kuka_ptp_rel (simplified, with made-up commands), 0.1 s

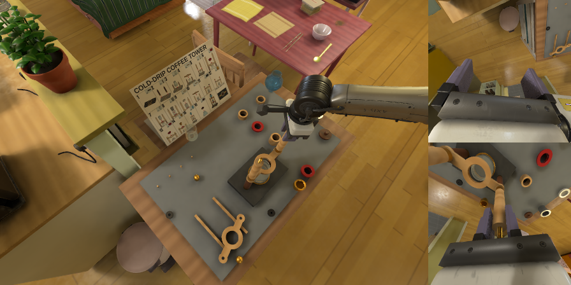R joints 91 59 -111 111 -97 71 159, 465 -314 281, 0 0 -100, 96 -27 0, 23. L joints 22 112 -8 115 115 -94 21, 331 498 570, 0 0 -100, 0 -100 0, 94. Torso joints 750. Base. Head -15 63. Camera 221 -16 839, 43 -11 -89, -25 -97 0

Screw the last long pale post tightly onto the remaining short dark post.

R: PTP_REL {A1 -0.08, A2 -0.05, A3 0.12, A4 -0.01, A5 -0.02, A6 0.03, A7 1.33}
R: GRIP(38.2)
